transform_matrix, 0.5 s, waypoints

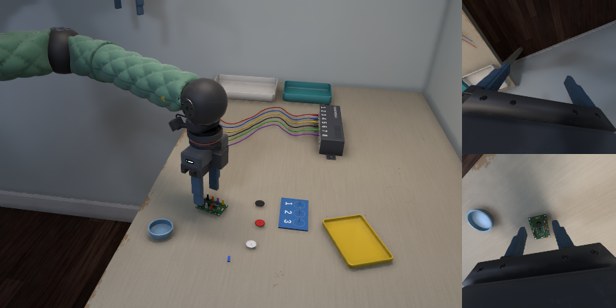R 644 -688 40, 0 0 -100, 96 27 0, 52. L 914 -49 280, 0 0 -100, 0 100 0, 110. Camera 162 -1219 569, 62 59 -52, 69 -72 1
right matrix: -0.266 0.964 0.001 0.644 0.964 0.266 -0.001 -0.688 -0.001 0.000 -1.000 0.040; gripper: 0.052
left matrix: -1.000 -0.001 -0.001 0.914 -0.001 1.000 0.002 -0.049 0.001 0.002 -1.000 0.280; gripper: 0.110

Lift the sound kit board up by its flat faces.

right matrix: -0.266 0.964 0.000 0.643 0.964 0.266 0.000 -0.689 0.000 0.000 -1.000 0.014
left matrix: -1.000 -0.001 0.000 0.915 -0.001 1.000 0.001 -0.049 0.000 0.001 -1.000 0.280
